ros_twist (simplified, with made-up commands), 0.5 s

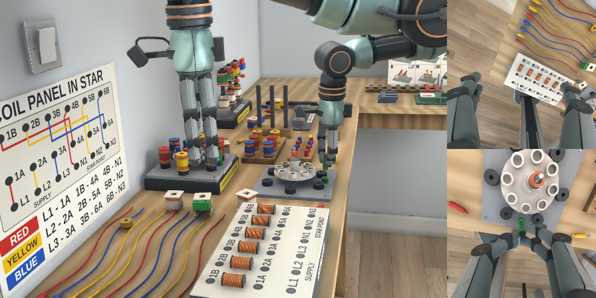R 275 -277 872, 2 -6 -100, -15 -99 5, 2, tips 0 -11 146, 12 12 147, -12 4 145. L 599 129 1081, 0 0 -100, 0 -100 0, 126, tips 0 75 145, 12 -74 147, -12 -74 147. Base. Camera 639 792 1288, -10 -94 -32, -99 13 -5

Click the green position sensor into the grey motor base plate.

right_twist: {linear: {x: 0.001, y: 0.000, z: -0.029}, angular: {x: 0.05, y: 0.03, z: 0.00}}
right_gripper: {position: 0.000}
right_thumb: {thumb_x: 0.000, thumb_y: 0.000, thumb_z: 0.000}
right_index: {index_x: 0.000, index_y: 0.000, index_z: 0.000}
right_middle: {middle_x: 0.000, middle_y: 0.000, middle_z: 0.000}
left_twist: {linear: {x: 0.000, y: 0.000, z: 0.000}, angular: {x: 0.00, y: 0.00, z: 0.00}}
left_gripper: {position: 0.126}
left_thumb: {thumb_x: 0.000, thumb_y: 0.000, thumb_z: 0.000}
left_index: {index_x: 0.000, index_y: 0.000, index_z: 0.000}
left_middle: {middle_x: 0.000, middle_y: 0.000, middle_z: 0.000}
cmd_vel: {linear: {x: 0.000, y: 0.000}, angular: {z: 0.000}}
